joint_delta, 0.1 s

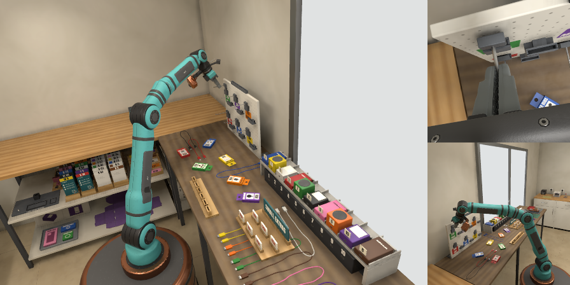R joints -40 18 62 -20 77 -138, 757 487 1128, 49 -1 -87, -3 -100 0, 3. Camera 97 -1264 1759, 28 83 -48, 92 -37 -11

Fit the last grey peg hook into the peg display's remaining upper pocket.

R500495524499482506497
